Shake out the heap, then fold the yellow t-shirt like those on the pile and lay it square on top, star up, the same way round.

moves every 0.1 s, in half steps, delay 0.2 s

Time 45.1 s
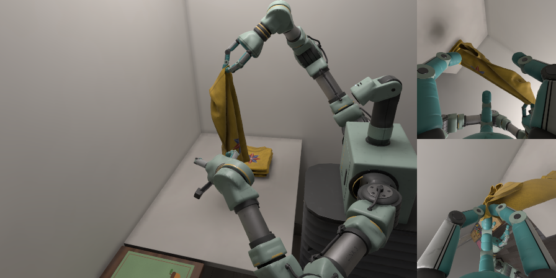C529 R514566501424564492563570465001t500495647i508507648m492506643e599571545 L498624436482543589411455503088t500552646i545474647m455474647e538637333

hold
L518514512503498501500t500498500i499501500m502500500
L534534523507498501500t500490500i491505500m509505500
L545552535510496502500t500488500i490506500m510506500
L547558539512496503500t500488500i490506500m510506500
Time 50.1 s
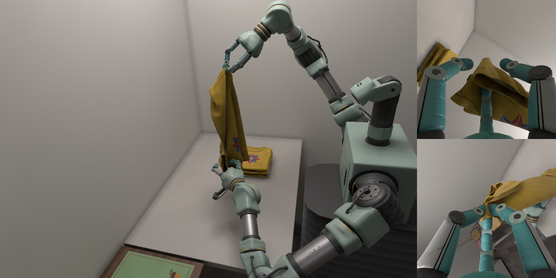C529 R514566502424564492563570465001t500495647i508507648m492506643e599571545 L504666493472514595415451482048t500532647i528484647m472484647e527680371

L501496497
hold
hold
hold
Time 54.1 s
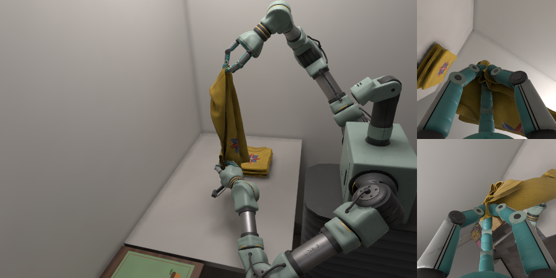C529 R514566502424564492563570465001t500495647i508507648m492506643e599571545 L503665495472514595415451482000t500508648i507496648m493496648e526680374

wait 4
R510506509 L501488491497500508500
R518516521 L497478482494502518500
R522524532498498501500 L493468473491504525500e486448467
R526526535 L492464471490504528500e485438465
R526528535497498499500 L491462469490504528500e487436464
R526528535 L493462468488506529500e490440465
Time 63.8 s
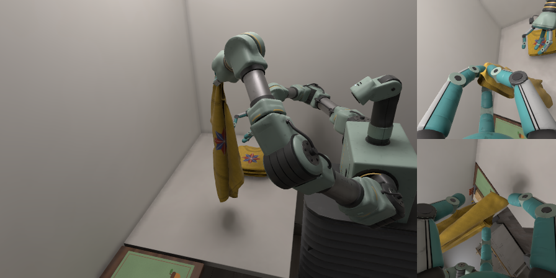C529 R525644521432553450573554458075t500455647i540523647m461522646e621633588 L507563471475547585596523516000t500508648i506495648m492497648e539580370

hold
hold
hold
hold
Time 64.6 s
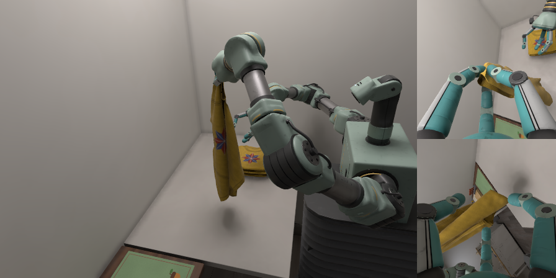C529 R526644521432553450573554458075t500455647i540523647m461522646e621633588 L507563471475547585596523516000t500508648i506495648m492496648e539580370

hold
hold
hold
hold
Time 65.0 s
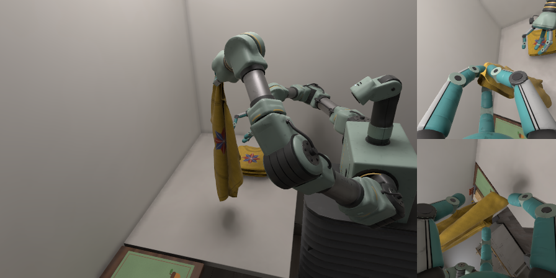C529 R525644521432553450573554458075t500455647i540523647m461522646e621633588 L507563471475547585596523516000t500508648i506495648m492496648e539580370

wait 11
R500500494497494497500t500505500i496497500m504498500 L507498495500504500500
R495504489493488494500 L512496493500508500500
R492508486492482491500t500505500i496497500m504498500 L516496491500510500500
R491508484489482489500t500505500i495498500m504498500 L516498491500512500500
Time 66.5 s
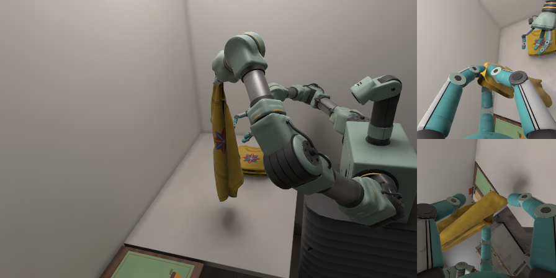C529 R525644520433553448574553459070t500457647i538522647m462522646e621633588 L507563471476547585596523515000t500508648i506495648m492496648e539581370

R490508482488480488500t500505500i495498500m504498500 L518498490500514500500
R490510482487480486500t500502500i498499500m501499500 L519498490500514500500
R490510481487478486500t500507498i492495498m508496498 L522496491500516500500
R490512481487478486500t500501500i499499500m502499500 L522498491500516500500e497504499
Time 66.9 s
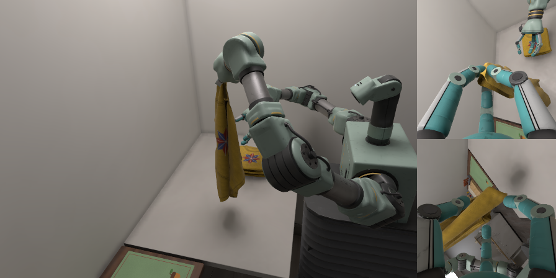C529 R524646518443554438582546465059t500463647i533519647m467519646e617635587 L510563470482547587597523507000t500508648i506495648m492496648e538582370

R490512481485478485500 L522498491500516500500
R490512481485476485500 L521498489500516500500
R490512481485476485500 L521496489500516500500
R487512479485476485500t500499500 L521498489500516500500
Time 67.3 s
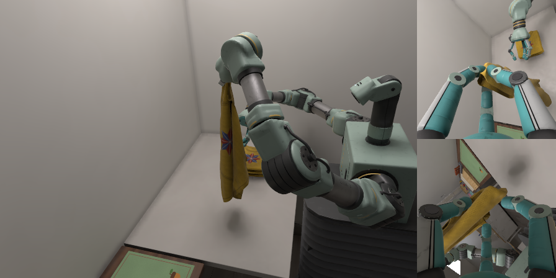C529 R522649514457553427590535473054t500465647i531518647m469518646e610637586 L513563469490547588597523499000t500508648i506495648m492496648e538582369

R487514479487476484500 L522498491500516500500
R487512479487476484500 L524498490500518500500
R489514479487476484500 L524498490500518500500
R489514479485476485500 L524498490500518500500
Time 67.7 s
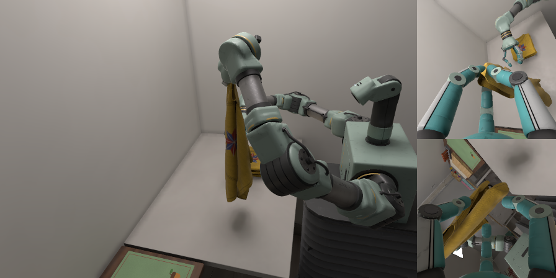C529 R520651511474549417596524484056t500464647i531518647m469518646e601640582 L517563467499547588597523489000t500508648i506495648m492496648e537584369

R489514479485476485500 L522496491501516502500
R490512481486478487500 L522496491501516502500
R490512481487478486500 L522498491500516500500
R490512481487480486500 L520498491500514500500
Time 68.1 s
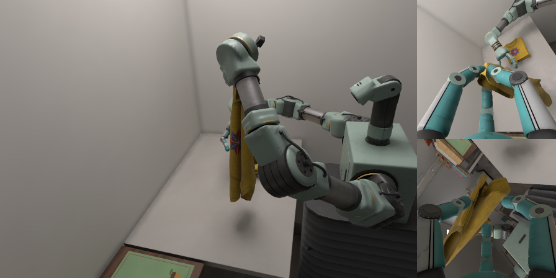C529 R518654507491543410599514496056t500464647i531518647m469518646e592643577 L521562466508547588595523479000t500508648i506495648m492496648e536585369

R490512481487480486500 L521498493500514500500
R490512482488480488500 L519498494500514500500
R493510483489482489500 L519498494500514500500
R494508485491484489500 L517498493500512500500
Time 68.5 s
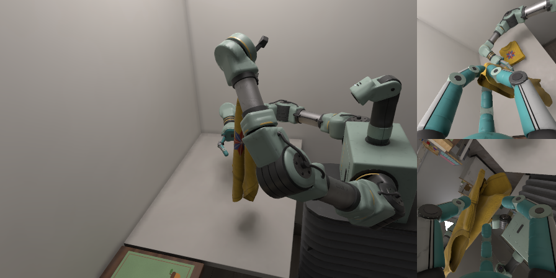C529 R517656504505536407600506508056t500464647i531518647m469518646e584645572 L524562465515547587593523471000t500508648i506495648m492496648e535585369

hold
R500500494497494497500
hold
hold
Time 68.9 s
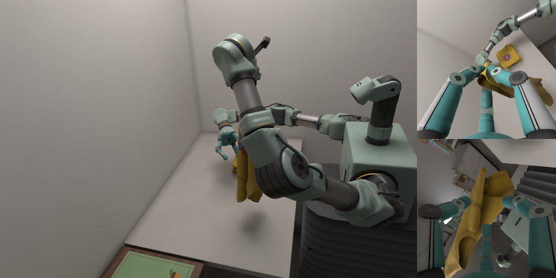C529 R515658502515531406599500516056t500464647i531518647m469518646e577646566 L526563464521547586591523466000t500508648i506495648m492496648e535586370

hold
hold
hold
L504498500
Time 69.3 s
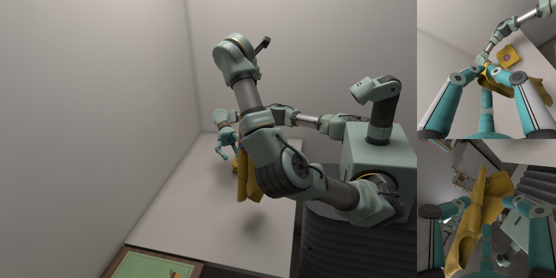C529 R515657502516530406599501517056t500464647i531518647m469518646e576646565 L526563464521547586591523466000t500508648i506495648m492496648e535586370

R504498500
hold
L503498501
hold
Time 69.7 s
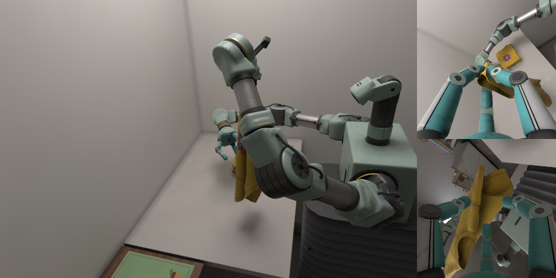C529 R515658502516530406599501517056t500464647i531518647m469518646e576646565 L527563464521547586591523466000t500508648i506495648m492496648e535586370

hold
hold
L504498498
hold
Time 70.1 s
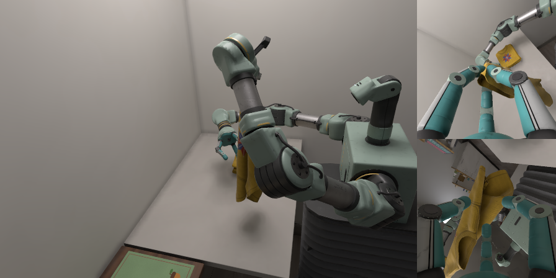C529 R516658502516530406599501517056t500464647i531518647m469518646e576646565 L526563464521547586591523466000t500508648i506495648m492496648e535586370

hold
R507496486499504498500
R515492474497508499500
R520490461496512500500
R523490456494516500500e529518522
R521492452494518500500
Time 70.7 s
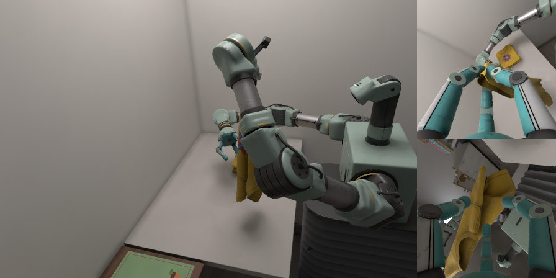C529 R516657501514530406599500515056t500464647i531518647m469518646e578647566 L526563464521547586591523466000t500508648i506495648m492496648e535586370

R518492451493518499500
R516494450493518499500
R513494449493518499500
R510496448493516499500
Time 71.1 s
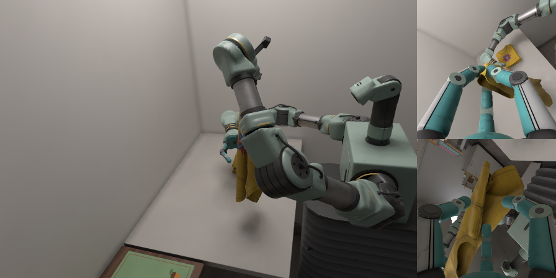C529 R519656493505527404600501505056t500464647i531518647m469518646e583650570 L527563464521547586591523466000t500508648i506495648m492496648e535586370

R508496447496514500500
R505500446
R502502447
R498504449
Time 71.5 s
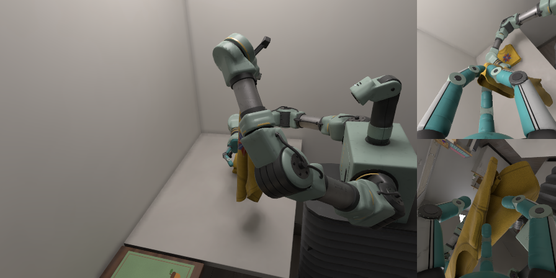C529 R521656484496523403600500496056t500464647i531518647m469518646e585653572 L527563464521547586591523466000t500508648i506495648m492496648e535586370

R497506451
R497506456
R496506460
R497504473
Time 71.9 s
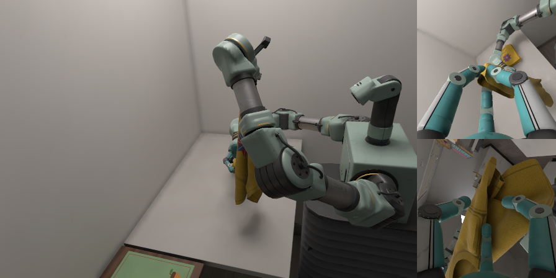C529 R520657475494523403600500494056t500464647i531518647m469518646e582655569 L527563464521547586591523466000t500508648i506495648m492496648e535586370

hold
hold
hold
hold
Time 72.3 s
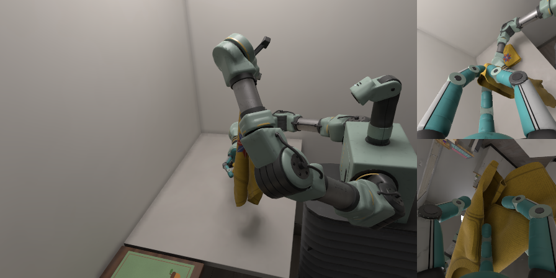C529 R519658470494523403600500494056t500464647i531518647m469518646e580655567 L527563464521547586591523466000t500508648i506495648m492496648e535586370

hold
hold
hold
hold
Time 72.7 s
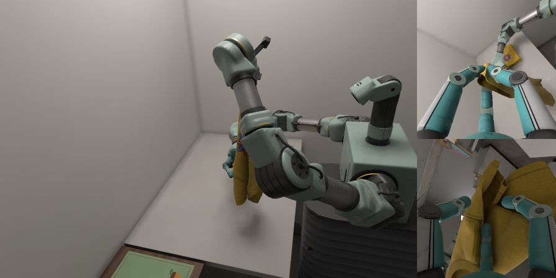C529 R519658470494523403600500494056t500464647i531518647m469518646e580655567 L527563464521547586591523466000t500508648i506495648m492496648e535586370

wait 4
Rt500506500i495497500m504498500
R501496497
Rt500506500m504498500
R500496496t500506500i495497500m504498500
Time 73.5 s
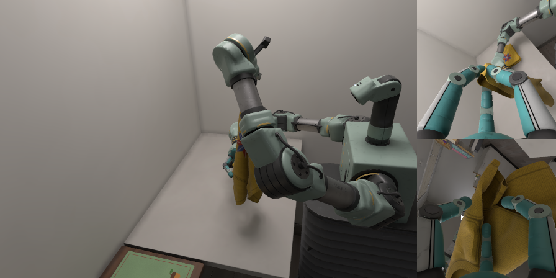C529 R519658470494523403600500494051t500467647i529517647m471517646e580655567 L527563464521547586591523466000t500508648i506495648m492496648e535586370

R502496495t500505500i496497500m504498500
R502496495t500506500i495497500m504497500
R502496495t500505500i495497500m504497500
R500496496t500505500i495498500m504497500
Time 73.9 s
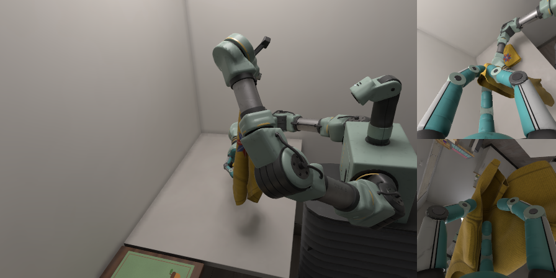C529 R519658469494523403600500494038t500474647i524513647m475515646e579655566 L527563464521547586591523466000t500508648i506495648m492496648e535586370

R500496496t500505500i495498500m504498500
R500496496t500505500i495497500m504498500
R500496496t500505500i495497500m504498500
Rt500505500i495497500m504498500
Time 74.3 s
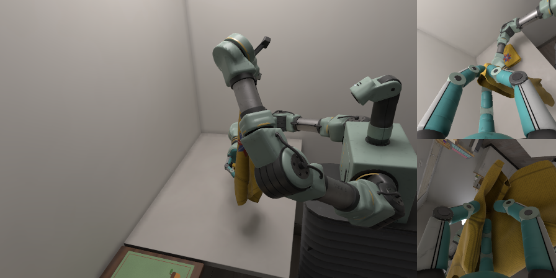C529 R519657468494523403600500494026t500481647i518511647m480512646e579655566 L527563464521547586591523466000t500508648i506495648m492496648e535586370

R501496497t500505500i495497500m504498500
Rt500505500i495497500m504498500
Rt500505500i495497500m504497500
Rt500505500i495497500m504497500
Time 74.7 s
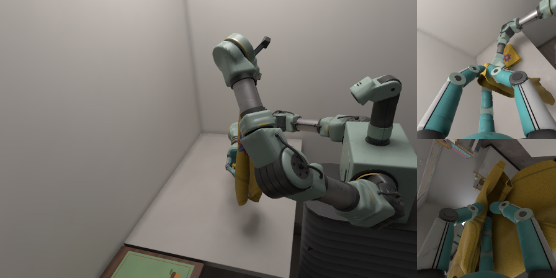C529 R518657468494523403600500494014t500487647i512507647m484509646e578655566 L527563464521547586591523466000t500508648i506495648m492496648e535586370

Rt500506500i495497500m504497500
Rt500506499i494497499m504497500
Rt500507499i493496499m505497500
Rt500503498i495495498
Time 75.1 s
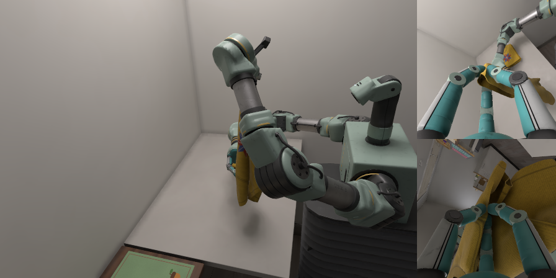C529 R518657468494523403600500494005t500491648i508506648m489507647e578655566 L527563464521547586591523466000t500508648i506495648m492496648e535586370

Rt500503498i497496497m505496499
Ri498496497m506496499
Rm506496499
Ri497496498m503498498
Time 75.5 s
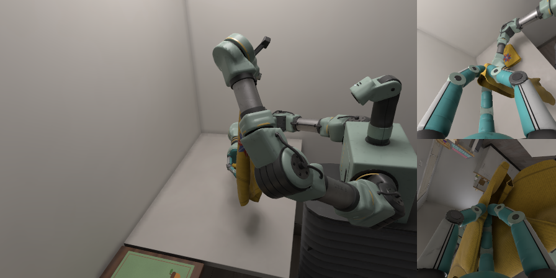C529 R518657468494523403600500494003t500491648i507506648m492505648e578655566 L527563464521547586591523466000t500508648i506495648m492496648e535586370

Rt500516491i483488488m517490488
Rt500526483i470481475m529483475
Rt500533476i463477463m536478463
Rm536478464
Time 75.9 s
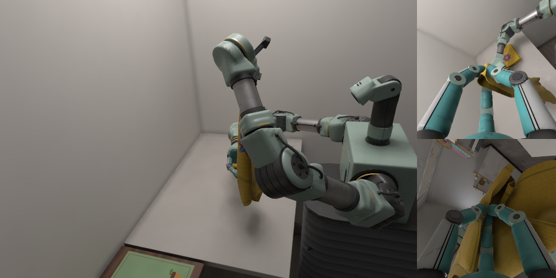C529 R518657468494523403600500494001t500491648i506506647m493505648e578655566 L527563464521547586591523466000t500508648i506495648m492496648e535586370

hold
Ri468476465
hold
hold
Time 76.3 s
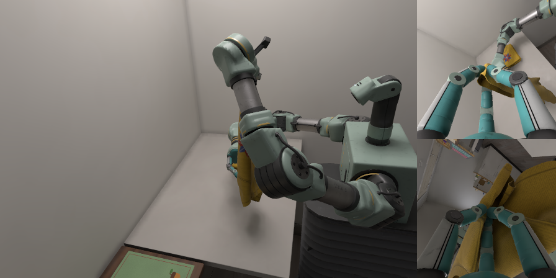C529 R518657468494523403600500494000t500492648i502507646m493505647e578655566 L527563464521547586591523466000t500508648i506495648m492496648e535586370

hold
hold
hold
hold
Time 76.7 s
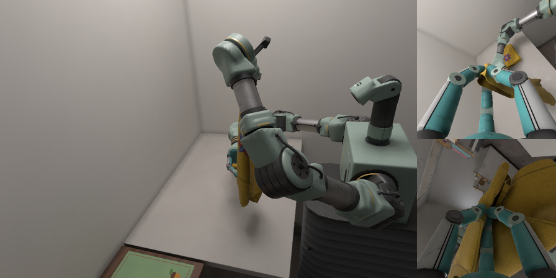C529 R518657468494523403600500494000t500492648i502507646m493505647e578655566 L527563464521547586591523466000t500508648i506495648m492496648e535586370

hold
hold
hold
hold
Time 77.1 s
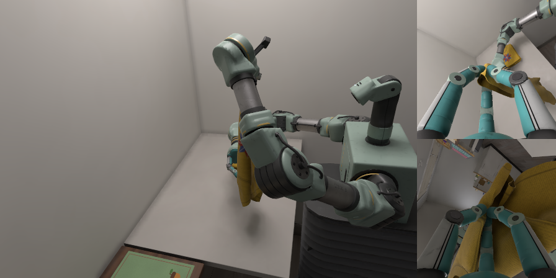C529 R518657468494523403600500494000t500492648i502507646m493505647e578655566 L527563464521547586591523466000t500508648i506495648m492496648e535586370

hold
hold
hold
hold
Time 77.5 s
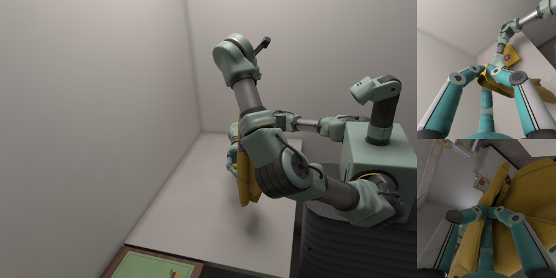C529 R518657468494523403600500494000t500492648i502507646m493505647e578655566 L527563464521547586591523466000t500508648i506495648m492496648e535586370

hold
hold
hold
hold
